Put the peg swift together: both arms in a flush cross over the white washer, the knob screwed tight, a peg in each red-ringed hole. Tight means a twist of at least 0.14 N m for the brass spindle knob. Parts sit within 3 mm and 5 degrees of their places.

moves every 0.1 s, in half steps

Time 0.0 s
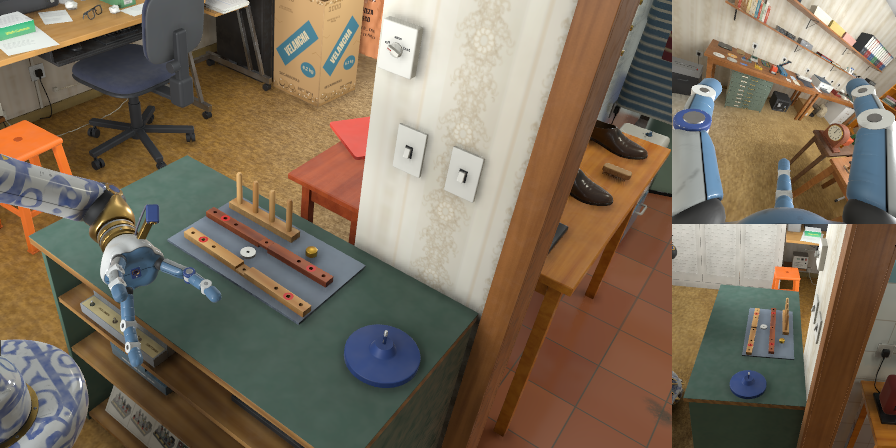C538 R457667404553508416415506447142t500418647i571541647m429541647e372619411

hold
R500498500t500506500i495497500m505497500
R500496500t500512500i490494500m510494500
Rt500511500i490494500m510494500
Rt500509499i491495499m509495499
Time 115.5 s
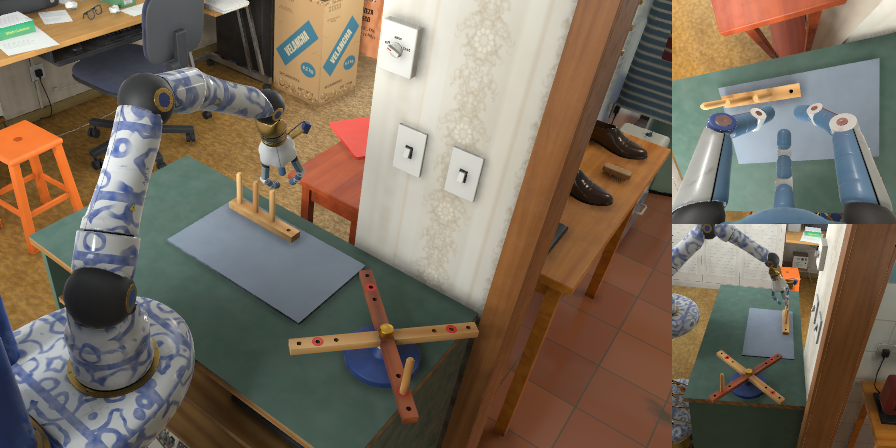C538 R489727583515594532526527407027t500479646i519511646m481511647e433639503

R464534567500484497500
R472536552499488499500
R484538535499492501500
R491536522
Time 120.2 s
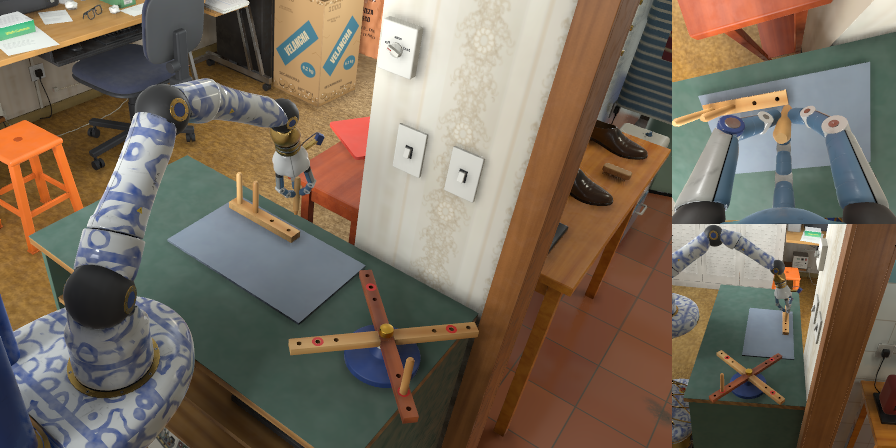C538 R500734578516595525521522405010t500487646i512507646m489506646e439644506

R580486421499520501500i482489488m518491488
R578490423497520500500t500514493
R580492421497520500500
R578490423500520500500
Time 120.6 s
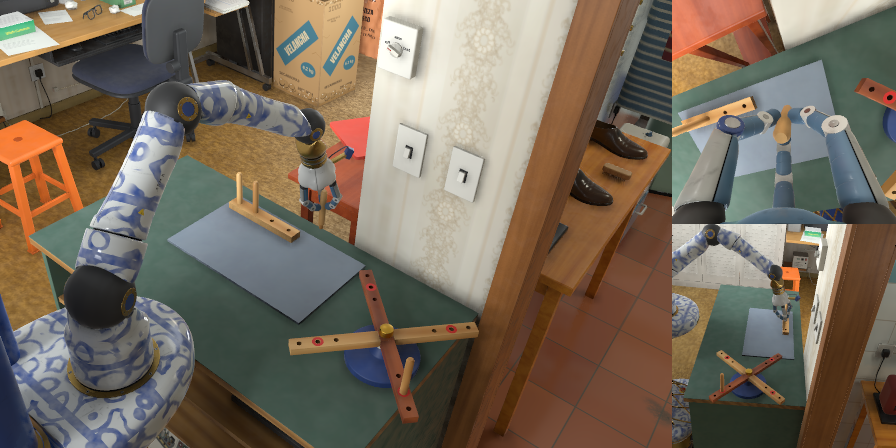C538 R517731562519596522507521402010t500487646i512507646m489506646e445641501

R581490420500520500500
R580490421499520499500
R578492423499520499500
R577492424500520500500
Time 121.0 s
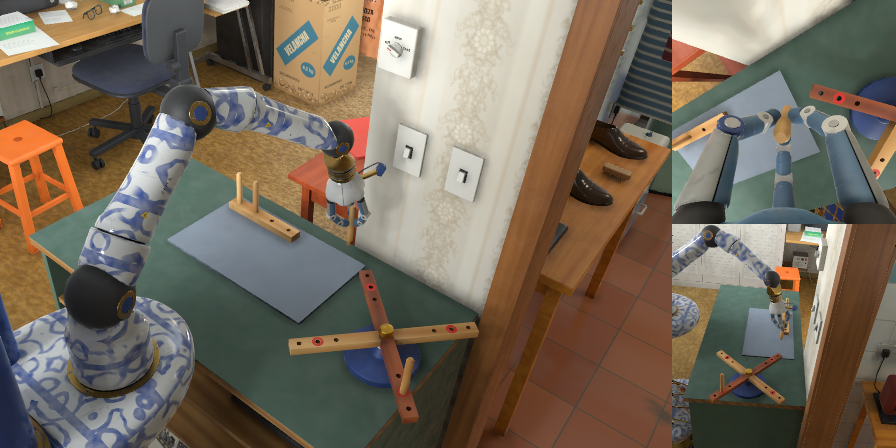C538 R532730547522596519494521402010t500487646i512507646m489506646e453640497

R580492421500520500500
R580492421499520499500
R578492423499520499500
R578490423500520500500
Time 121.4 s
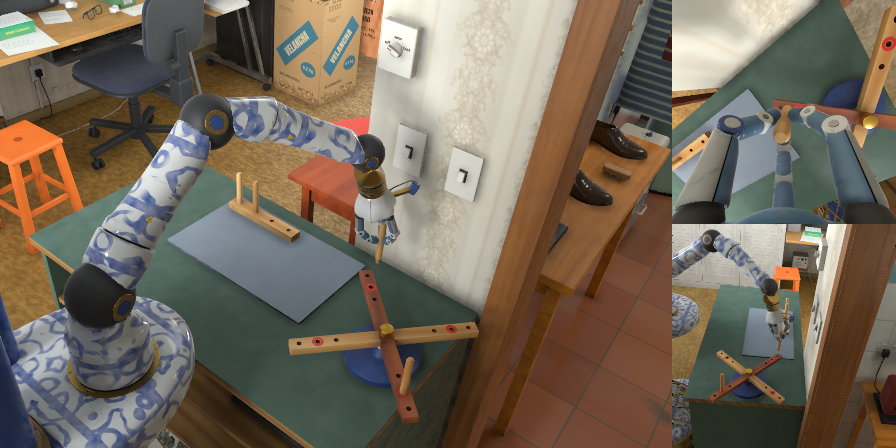C538 R550728529525596515479521405010t500487646i512507646m489506646e462642493

R580492421500520500500
R580494421500520500500
R580498421500520497500
R578504423500520497500
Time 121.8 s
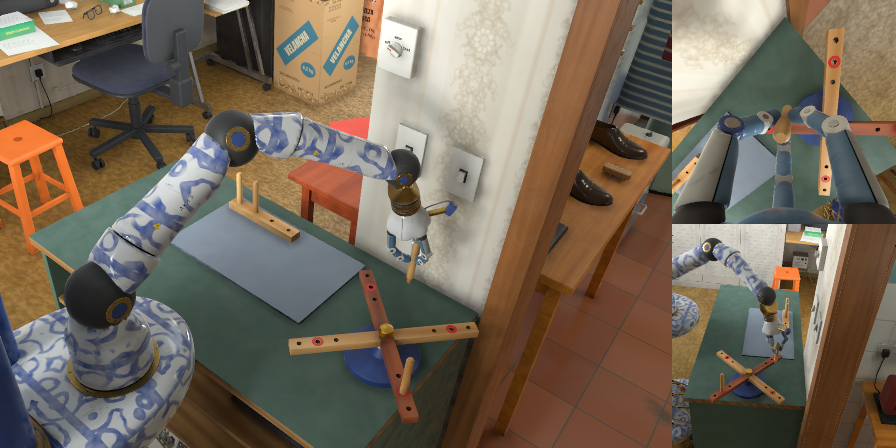C538 R567727512526596511465521409010t500487646i512507646m489506646e473646488

R572510428500518500500
R565516435500518500500
R555524445501516499500
R545530457500512497500t500516491i479488485m521489486
